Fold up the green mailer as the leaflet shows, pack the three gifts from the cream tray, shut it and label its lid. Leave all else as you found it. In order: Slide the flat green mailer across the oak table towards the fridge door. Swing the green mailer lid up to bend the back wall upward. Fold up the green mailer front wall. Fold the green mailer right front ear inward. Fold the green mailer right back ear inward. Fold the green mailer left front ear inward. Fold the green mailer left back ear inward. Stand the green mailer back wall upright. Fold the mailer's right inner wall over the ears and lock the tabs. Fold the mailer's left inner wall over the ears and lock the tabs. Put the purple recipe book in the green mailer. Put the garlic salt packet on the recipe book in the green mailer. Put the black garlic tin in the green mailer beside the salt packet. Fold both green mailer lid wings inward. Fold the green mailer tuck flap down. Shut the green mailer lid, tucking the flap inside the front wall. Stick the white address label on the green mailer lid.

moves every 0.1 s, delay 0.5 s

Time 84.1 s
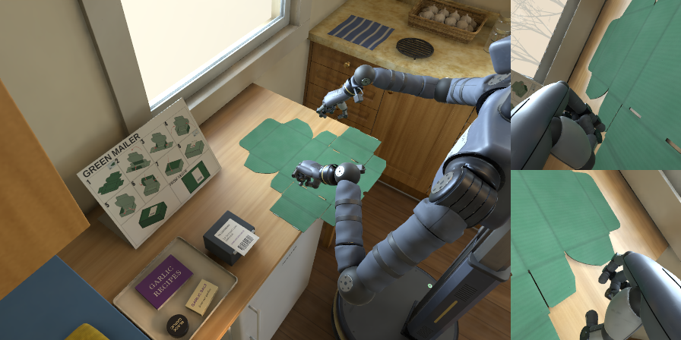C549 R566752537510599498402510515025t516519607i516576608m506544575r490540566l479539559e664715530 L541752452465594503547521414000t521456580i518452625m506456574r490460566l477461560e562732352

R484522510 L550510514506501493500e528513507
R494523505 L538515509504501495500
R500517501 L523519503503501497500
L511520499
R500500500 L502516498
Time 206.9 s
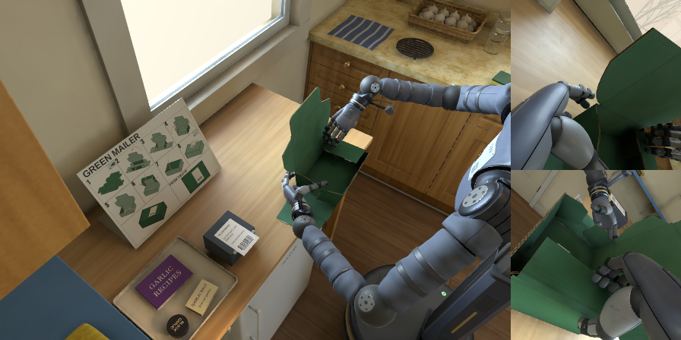C549 R571747496476597499438484423053t515513624i521582625m504581625r487582622l472584609e673716519 L536750452555507583580470449096t516532614i522391623m504400625r490460566l477461559e567720331

hold
hold
hold
Ri501491500 L499501502
Ri501490500
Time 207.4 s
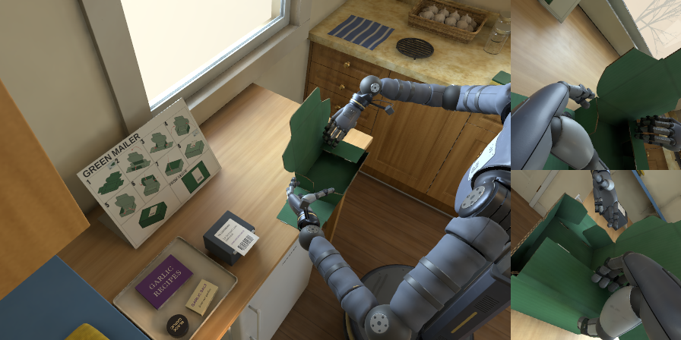C549 R571747496476597499438484423053t515513624i521582625m504581625r487582622l472584609e673716519 L543739438556507583579466449096t516532614i522391623m504400625r490460566l477461559e567708315

Lt501466510i495537506m500545481
Lt503437497i496556503m502556452
Lt504429469i497554500
Lt506450460i500530496m502515470
Lt507491460i500510498m501508487
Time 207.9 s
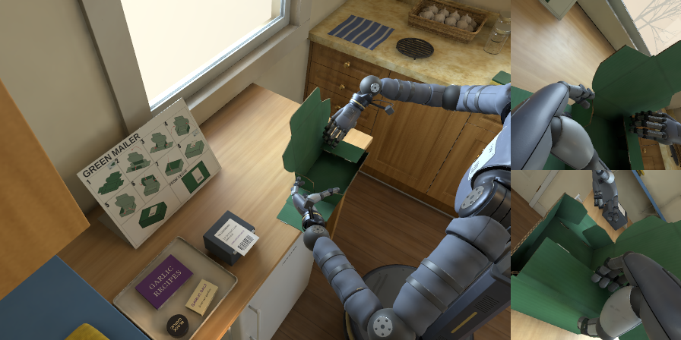C549 R571747496476597499438484423053t515513624i521581626m504581625r487582622l472584609e673716519 L544738438556507583579466449096t516532614i522391623m504400625r490460566l477461559e567708315

Ri500490499 Lt496515467m500502494
Lt492523472m500500498
Lt491525474i503519496m500500498
Lt490526473i503519496m500500499
L500500504499503506500t492527474i503519496
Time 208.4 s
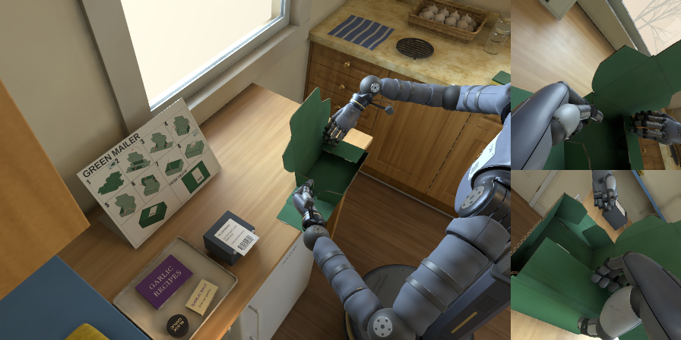C549 R571747496476597499438484423053t515513624i521581626m504581625r487582622l472584609e673716519 L544738438556507583579466449000t528431610i514431629m506456578r490460566l477461559e567708315

L500497508499509516500t491527475i503519496
Ri501490500 L501496511498513524500t491528475i502518496e489496511
L502495512497514527500t492529475i502517495
L502495512497514527500t490532478i501511496
L503496512498514526500t490536478i501508496
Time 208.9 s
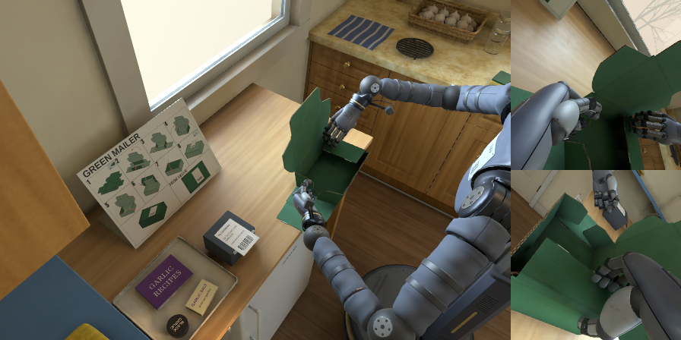C549 R571747496476597499438484423053t515513624i521581625m504581625r487582622l472584609e673716519 L544738438557509582579468448000t529429609i513427629m506456575r490460566l477461559e567708316

L503495512498514527500t490537479i500505497
L503496512497514527500t488539476
L503495513497514527500t490535491i499501499m501500498
L504496513497515526500t499510496m500500499
L505496513498515526500t500503498
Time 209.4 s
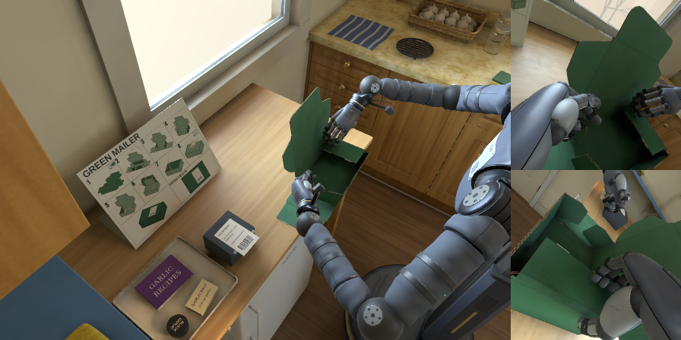C549 R571747496476597500438484423053t515513624i521581626m504581625r487582622l472584609e673716519 L546736443564541565571502429000t534422607i516441624m506456575r490460566l477461559e561706322

L505497513498514526500t500500498i499500500
L506497513498514526500t499500499e489492514
L506499513497515526500t499500499
L507501514497515526500t499499500
L508503516498516526500
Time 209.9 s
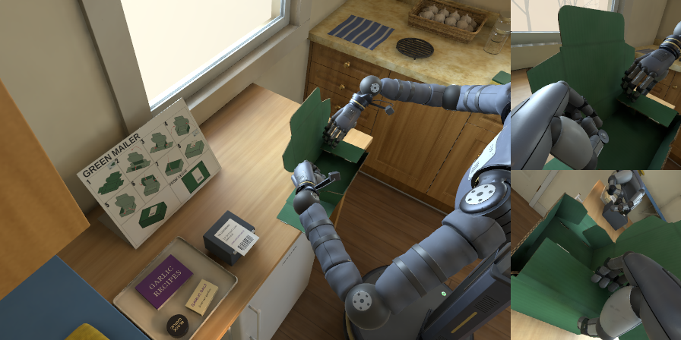C549 R571747496476597499438484423053t515513624i521581626m504581625r487582622l472584609e673716519 L548735448550573547541527413000t523459582i517445622m506456575r490460566l478461559e556704329

L510509520498517523500t500499500
L513520526497517519500
Ri501490499 L514531528498515513500t500499499
L512538526498511506500
L508541519499506502500
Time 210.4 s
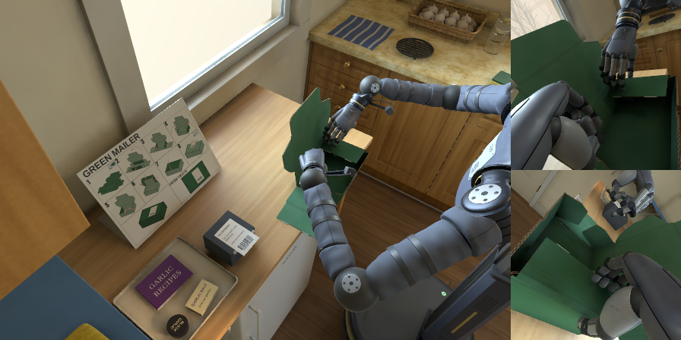C549 R571747496476597499438484423053t515513624i521581626m504581625r487582622l472584609e673716519 L551735454520592533500534406000t521458581i517445622m506456575r490460566l477461559e550701338

L505538511500503500500
Ri500489499 L503534506
L501528504e505509505
L500523503
L499516502
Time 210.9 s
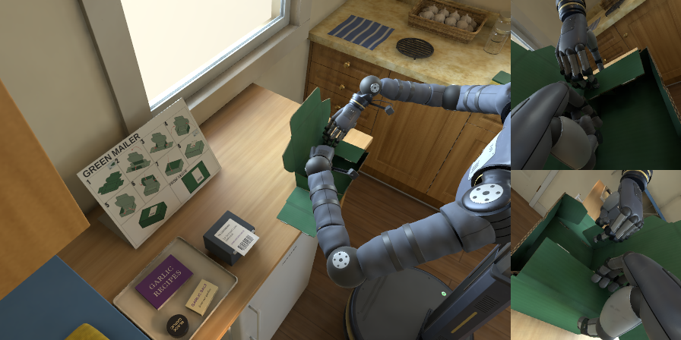C549 R571747496476597499438484423053t515513624i521581625m504581625r487582622l472584609e673716519 L557751466508596527471528408000t521457580i517445622m506456575r490460566l477461559e551709354

Ri501490500 L500510501
hold
Li499501500
R502512503 L499504501
Li499502499
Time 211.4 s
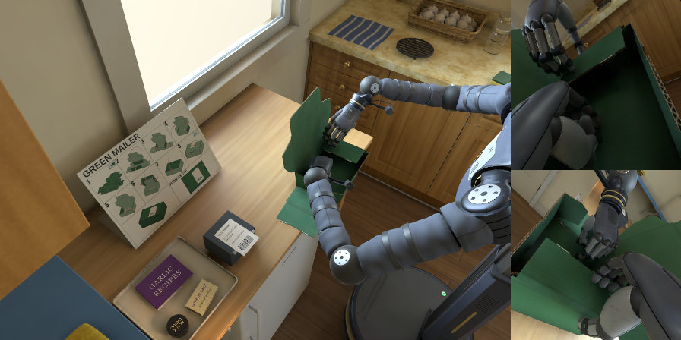C549 R571747496476597499438485423053t515513624i521581625m504581625r487582622l472584609e673716519 L558765468509596527471528409000t521457580i517445622m506456575r490460566l477461559e554714356

R504509504499499500500 Li499504499
R506505505494499505500 Lt500499500i500506498
R509498507488499510500 Li500509497
R513489512483499514500 Li501511495
R515485517484500514500 Li501511495
R515487521488502511500i499500500
R515491523491502507500i499503500 Li500506497
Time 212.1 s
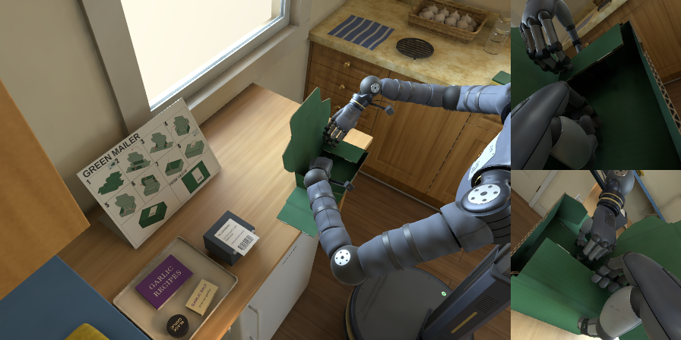C549 R572747496474597497439481423053t515513624i521581626m504581625r487582622l472584609e675717518 L558765468509596528471529409000t521457580i517446622m506456574r490460566l477461559e554714357

R516494525493502505500i499505500 Li499502499
R517498525494502505500i500507500 Li499502499
R517504525495502504500i500506500 Li499502499
R517507525496502502500i500505500e511498501 L500503498499500500500i499501500
R516507524497502501500 Li499503499
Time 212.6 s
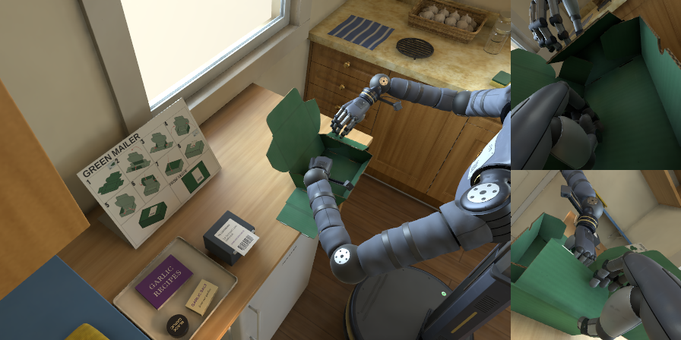C549 R578741503454585474445450433048t515513624i521571625m504581625r487582622l472584609e687721516 L558765469509596527471529409000t521456580i519456618m506456574r490460566l477461559e554714357

R517503523499502500500 Li499499501
R518496522502502497500 Li499501499
R514481513504502493500 L499503498i499500500
R504464499506503490500 Li499502499
R495455486507505486500 Li499501500
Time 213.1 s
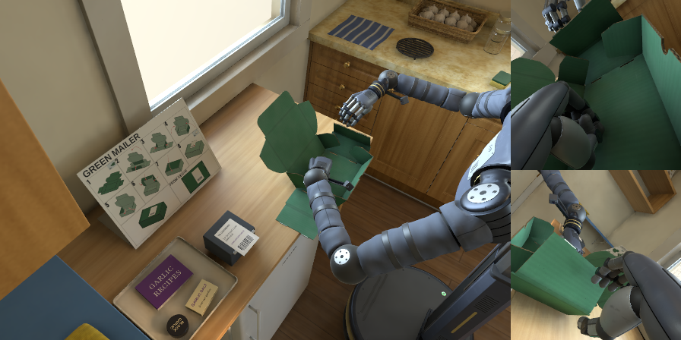C549 R587741516448579468447440440052t515513625i521580625m504581625r487582622l472584609e694721516 L558765469509596527471528409000t521456580i519457617m506456574r490460566l477461559e554714357

R490455476507508483500 Li499501499
R486465469506512482500
R484478463505517482500 Li499500500
R483488461504520482500 Li499502500
R482491460503522483500 Li499501500
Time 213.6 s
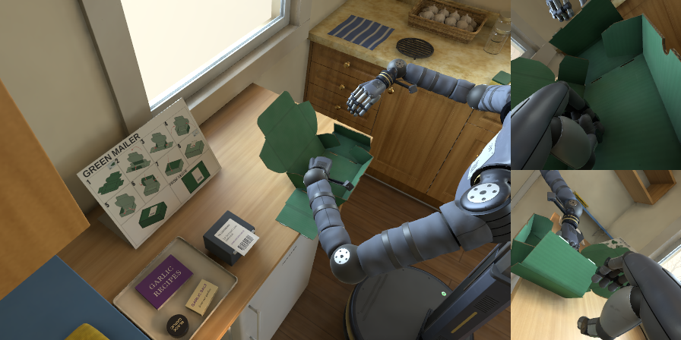C549 R593732522455586475438450439053t515513625i521581625m504581625r487582622l472584609e699711522 L558765469508596527471528409000t521456580i519458617m506456574r490460566l477461559e554714357

R485493469503518487500 Li498498502
R492497485 Li499498502
Li499500502
R501501502499501500500 Li499501502
hold
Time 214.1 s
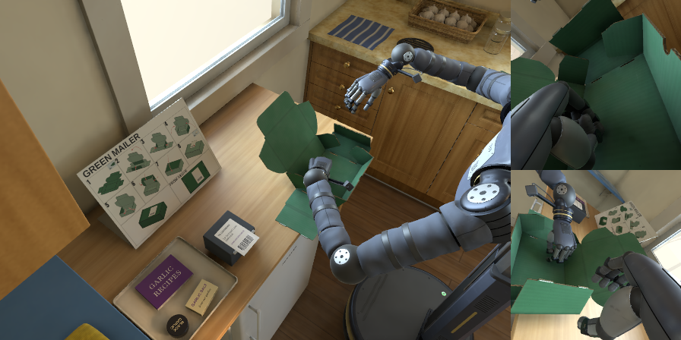C549 R587719505482598493412481457053t515513625i521581625m504581625r487582622l472584609e688702529 L558765468508596527471528409000t521456580i519458616m506456574r490460566l477461559e554714357

Li499501502
R500505490500506499500t500492500i500508500m500509500r500508500l501505500
R503515472500518496500t500484500i500516500m500516500r500516500l500512498 Li500505500
R505523458500526495500 Li500504500
R505525454501530495500l500506498 Li500504499
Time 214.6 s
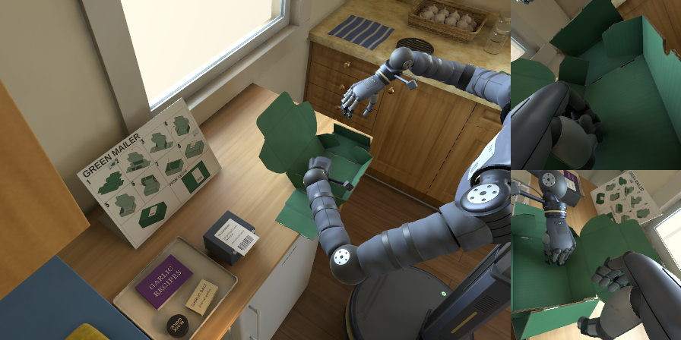C549 R585718499490599497406490468053t515513625i521581625m504581625r487582622l472584609e683701529 L558765468508596527471528409000t521456580i519460617m506456574r490460566l477461559e554714357

R504526458500528495500l500503498 Li500503499
R503529464500525496500 Li500502499
R502534474500518497500l500502499
R501539487l500499501 Li500502499
R500541498500502499500 Li501504498
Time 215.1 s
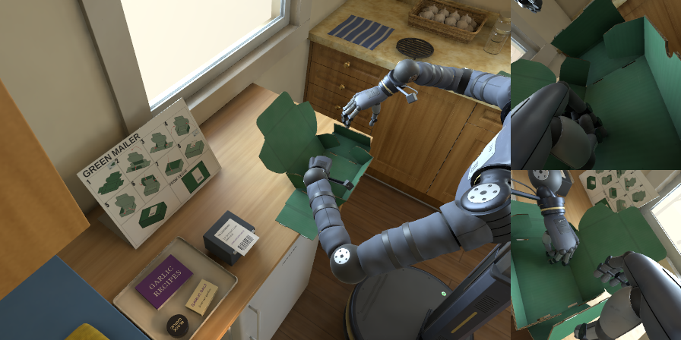C549 R587725487495600499400495495082t515499625i521596625m504595625r487597622l472595607e677708524 L557765469508596527471528409000t521456580i520463619m506456574r490460566l477461559e554714357

R499541502l500500501e515509495 Li501503499
R496538503500500499500l500501499e510507496
R493532504499500497500e503505496 Li500501500
R489525506498500495500 Li500501500
R487518508498500493500 Li500499500
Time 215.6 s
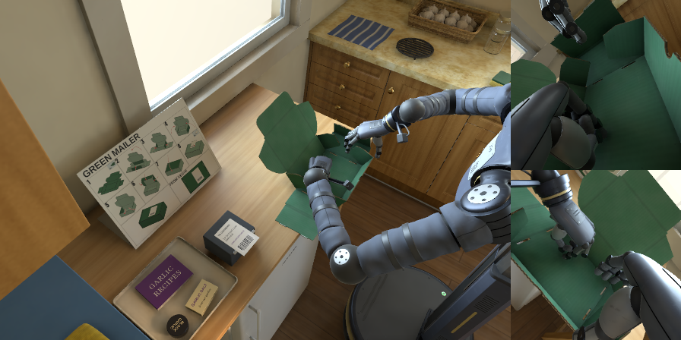C549 R588742473500600500404500526084t515497624i521596625m504596625r487598622l472597606e673720515 L558765469509596527471529409000t521456580i519463619m506456574r490460566l477461559e554714357

R488513508498500493500 Li499497501
R490509507498500494500 Li498496501
R494508505499500496500 L500497499i498496501
R497509503t499502500 L499481496i499498501
R499509501 L498465495i499497502
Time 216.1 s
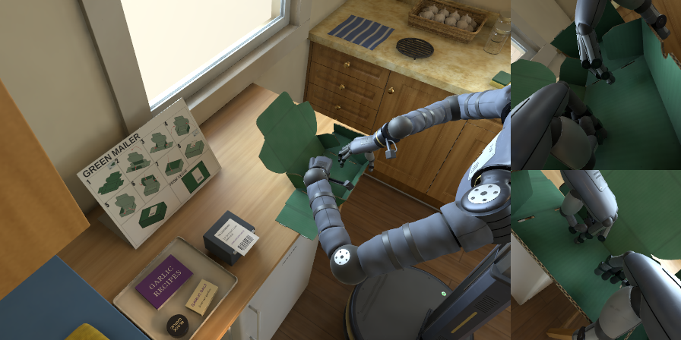C549 R586759475506600498404506527085t515496624i521597625m504596625r487598622l473594607e673723513 L557764468508596527471528409000t521458581i519462620m506456574r490460566l477461559e554714356

L497458494i499497501
Rt499504501m500502501 L494460488500498500500i499497501
L489462479501496500500i500498501
R500507502 L485469467502494499500
R497507503t500504501m500503502 L482478456503491498500e504479450
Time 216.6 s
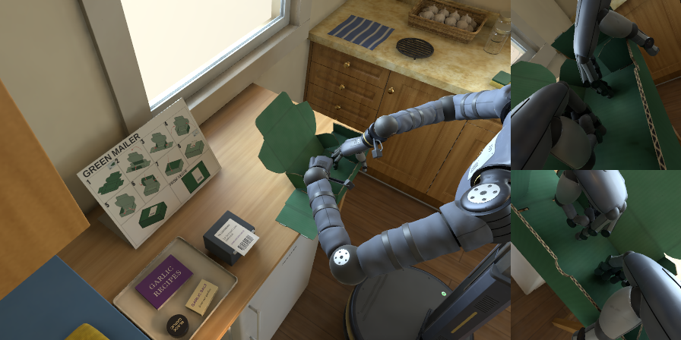C549 R582762477513599497404513526086t515495624i521596625m504595624r487598622l473594607e669722512 L558759467509596527471528409000t521456580i518458622m506456574r490460566l477461559e552711354

R495507505 L481491452504490498500i499498501e510480446
R493507506 L482503455504491499500
R492508507t500504501m500504501 L486516462504493499500
R492508507 L490527470503495499500
R493508507 L495526481502497499500
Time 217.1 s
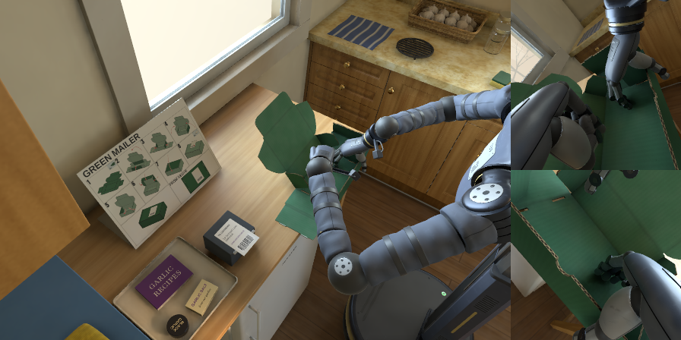C549 R582763477511599497404512526085t515495624i521596625m504595625r487598622l473594607e669722512 L553740455506595529477530407000t521456580i518454624m506456574r490460566l477461559e550701338

R494508507m499504501 L497514493
R496508506m499505501
R498508504
hold
hold
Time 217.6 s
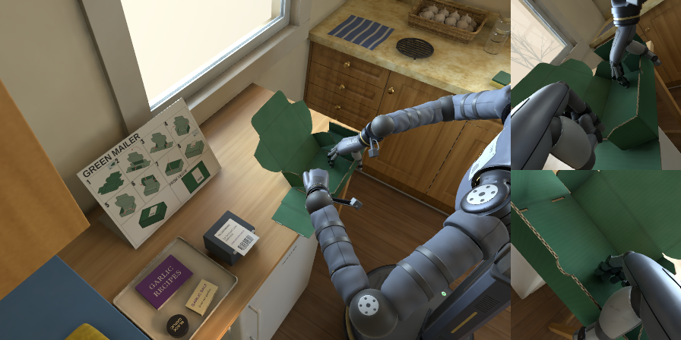C549 R578762479511599497404511526084t515497624i521597625m504596625r487598622l473594607e667722512 L546745434503593537491537408000t521456580i517452625m506456574r490460566l477461559e558696318

Rm499505500 L498502501
hold
hold
Rt500502500
Rm499506500
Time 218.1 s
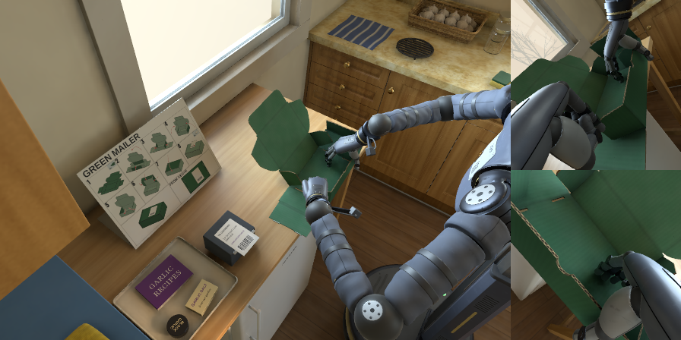C549 R577762480511599497404511526083t515497625i521597625m504596625r487598622l473594607e666722512 L546747433503593537491537408000t521456580i517452625m506456574r490460566l477461559e558697318

L500500501
Rm499506501
hold
Rt500501500
Rm499507501
Rt500500501 L498503502
L497514504
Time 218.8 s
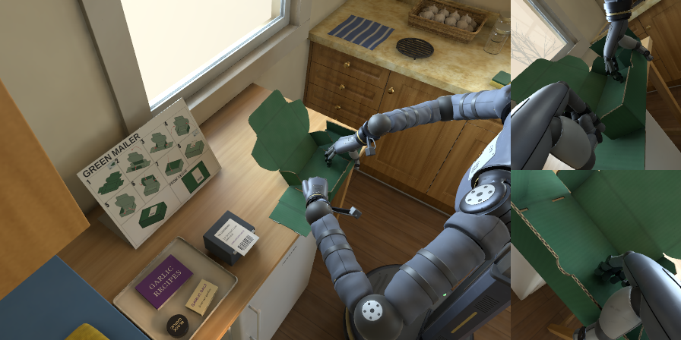C549 R577762480511599497404512526083t515498624i521597625m504596625r487598622l473594607e666722512 L546747433503593537491537408000t521456580i517452625m506456574r490460566l477461559e558696318

L496525507500499500500
Rm498507501 L494522514500500499500
L494513521499502498500
L496505525497505497500
Rt500503500 L500502525496509496500
L505500525495510495500i500501500
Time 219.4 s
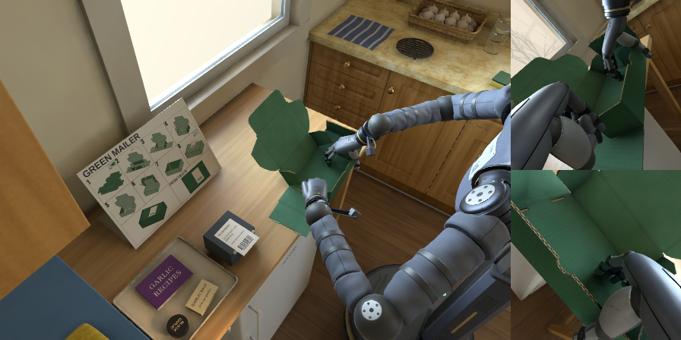C549 R577762480511599497404511526086t515495625i521597625m504597625r487598622l473594607e666722512 L546752434503593537492538408000t521456580i517452625m506456574r490460566l477461559e559699320

L509500523495510495500
Rm499507500 L513501521495510495500e491503528
Rt500501500 L516500518495510495500i500499500
L518500514495510495500
L520500510495510495500
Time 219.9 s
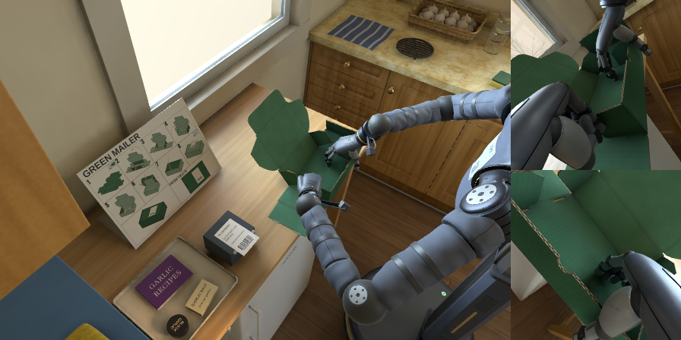C549 R577762480511599497404511526084t515497625i521597625m504597626r487598622l473594607e666722512 L546755445513594532483534407000t521456580i517452624m506456574r490460566l477461559e555707334

L521501505494509495500
Rt500499500 L520500502495508496500
L513500501497506497500
Rm499507501 Li499497501
hold
